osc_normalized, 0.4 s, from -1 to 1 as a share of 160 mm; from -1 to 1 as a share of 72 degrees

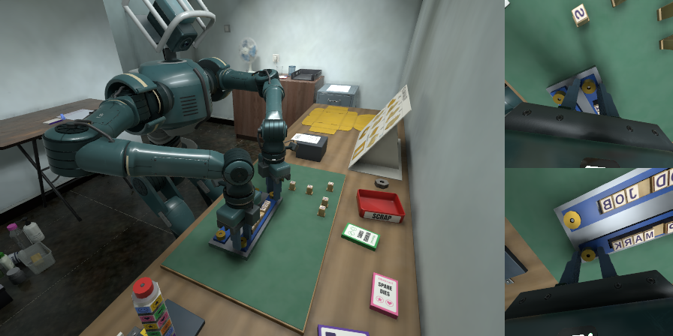R 470 -344 57, 0 0 -100, 16 99 0, 32. L 471 -133 57, 1 2 -100, 79 -62 0, 32. Base. Camera 686 -713 511, -38 77 -51, 90 43 -2

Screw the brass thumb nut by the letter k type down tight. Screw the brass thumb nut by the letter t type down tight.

[0.001, 0.002, 0.001, 0.002, 0.000, 0.349, 1.00, -0.002, 0.000, 0.001, -0.001, -0.001, 0.344, 0.97, 0.000, 0.000, 0.000]
